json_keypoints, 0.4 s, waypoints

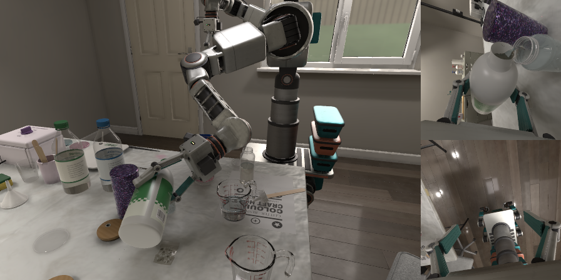R 418 26 361, 0 0 -100, 0 -100 0, 144. L 303 916 124, 62 67 -40, -28 -28 -92, 79. Camera 12 1348 473, 28 -88 -39, -95 -30 -2
{"right": {"points": [418.4, 26.5, 481.2, 418.2, 108.4, 361.1, 418.2, -55.5, 361.2]}, "left": {"points": [227.8, 835.7, 171.9, 288.9, 902.5, 78.7, 316.7, 930.4, 169.8]}}

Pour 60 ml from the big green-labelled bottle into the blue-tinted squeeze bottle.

{"right": {"points": [418.2, 25.7, 481.3, 418.0, 107.7, 361.3, 418.2, -56.3, 361.2]}, "left": {"points": [227.0, 833.5, 174.5, 288.7, 904.1, 87.3, 314.5, 927.0, 169.9]}}
